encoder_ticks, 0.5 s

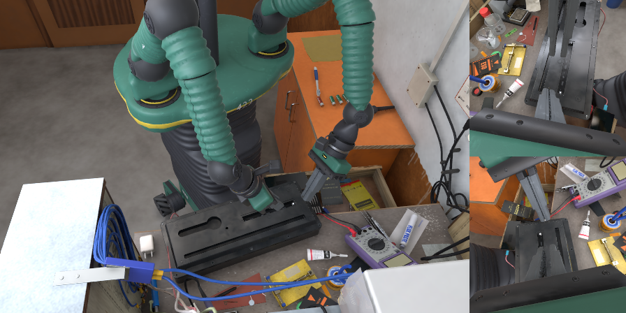R joints 4 37 2 119 63 36 40, 469 -78 130, 12 53 -84, 99 -16 4, 11. L joints 1 43 8 109 54 31 32, 493 16 113, 8 -52 -85, -96 20 -21, 1. Torso joints 650. Base. Camera 827 -453 942, -53 36 -77, 56 83 0
2096,2467,2067,3398,2760,2455,2503,11,2055,2539,2143,3294,2667,2406,2411,1,650,0,0,2048

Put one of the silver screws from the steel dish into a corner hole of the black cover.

2096,2467,2067,3398,2761,2455,2502,11,1956,2579,2105,3221,2624,2483,2601,0,650,0,0,2048
